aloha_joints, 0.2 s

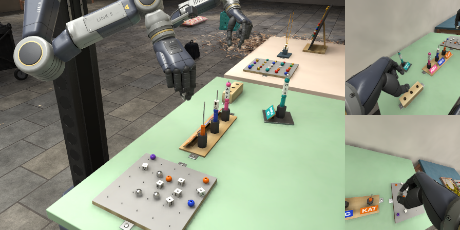R joints 49 37 -75 106 6 -91 67, 505 -194 192, 7 11 -99, 85 -52 0, 3, tips 15 33 124, 16 59 125, 7 44 72, -10 41 63, -21 39 57. L joints 67 24 -35 95 62 -92 -30, 451 302 205, 1 -41 -91, -93 33 -15, 18, tips 15 -23 124, 15 -71 126, 6 -43 74, -10 -40 66, -21 -39 59. Torso joints 705. Base. Camera 824 -792 487, -45 76 -47, 86 51 0
[1.178, 0.418, -0.615, 1.652, 1.080, -1.601, -0.532, 0.19, 0.015, -0.023, 0.124, 0.015, -0.071, 0.126, 0.006, -0.043, 0.074, -0.010, -0.040, 0.066, -0.021, -0.039, 0.059, 0.847, 0.650, -1.317, 1.855, 0.113, -1.594, 1.176, 0.04, 0.015, 0.033, 0.124, 0.016, 0.059, 0.125, 0.007, 0.044, 0.072, -0.010, 0.041, 0.063, -0.021, 0.039, 0.057, 0.705, 0.000, 0.000, 0.000]

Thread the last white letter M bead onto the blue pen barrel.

[1.179, 0.417, -0.615, 1.651, 1.080, -1.600, -0.534, 0.19, 0.015, -0.023, 0.124, 0.015, -0.070, 0.125, 0.006, -0.043, 0.074, -0.010, -0.040, 0.066, -0.021, -0.039, 0.060, 0.738, 0.714, -1.290, 1.853, 0.195, -1.579, 1.136, 0.00, 0.015, 0.036, 0.124, 0.016, 0.056, 0.125, 0.007, 0.044, 0.072, -0.010, 0.041, 0.063, -0.021, 0.039, 0.057, 0.705, 0.000, 0.000, 0.000]
